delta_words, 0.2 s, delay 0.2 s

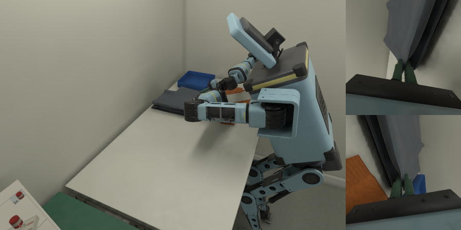R 186 779 1457, -78 50 36, -46 -86 21, 8. L 89 776 1262, -80 48 35, 44 88 -21, 8. Base. Camera 839, -1 55 84, 100 2 0

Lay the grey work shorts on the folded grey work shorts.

R right 2 near 1 open 15 L right 1 down 1 near 1 tipaway 0 open 7 B500500500
